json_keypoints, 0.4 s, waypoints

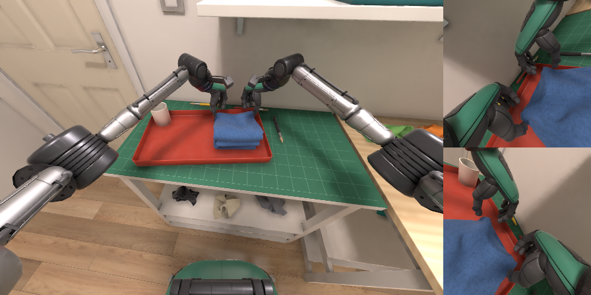R 684 -116 101, 1 0 -100, 86 51 1, 41, tips 14 19 125, 21 75 126, 4 75 126, -12 76 121, -27 77 110. L 683 14 99, 0 0 -100, -87 49 -1, 42, tips 15 -18 124, 21 -76 125, 4 -76 125, -12 -76 121, -28 -78 110. Base. Head 0 38. Camera 168 0 453, 66 0 -75, 0 -100 0
{"right": {"points": [683.3, -115.8, 221.3, 658.1, -131.6, 101.1, 710.8, -100.5, 101.5], "thumb": [14.4, 18.8, 124.9], "index": [21.3, 75.0, 125.7], "middle": [4.2, 75.0, 125.5], "ring": [-12.5, 75.5, 121.4], "little": [-27.3, 77.5, 109.6]}, "left": {"points": [682.4, 14.6, 219.5, 655.9, 29.4, 99.3, 710.0, -1.1, 99.7], "thumb": [15.1, -18.5, 124.0], "index": [20.9, -75.6, 125.4], "middle": [4.0, -75.5, 125.4], "ring": [-12.3, -76.1, 121.5], "little": [-27.5, -78.3, 109.6]}, "base": [0.0, 0.0, 0.000], "head": [0.001, 0.662]}

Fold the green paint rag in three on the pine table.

{"right": {"points": [670.1, -144.9, 253.0, 644.4, -161.8, 132.6, 700.1, -128.8, 133.5], "thumb": [15.5, 17.5, 124.9], "index": [21.3, 77.1, 125.7], "middle": [4.2, 76.3, 125.6], "ring": [-12.5, 76.8, 121.4], "little": [-27.3, 79.6, 109.6]}, "left": {"points": [668.9, 43.5, 251.5, 641.0, 59.4, 131.2, 698.8, 26.8, 131.8], "thumb": [15.2, -16.5, 124.0], "index": [20.9, -77.6, 125.3], "middle": [4.0, -77.5, 125.4], "ring": [-12.3, -78.1, 121.5], "little": [-27.5, -80.6, 109.6]}, "base": [0.1, 0.1, 0.000]}
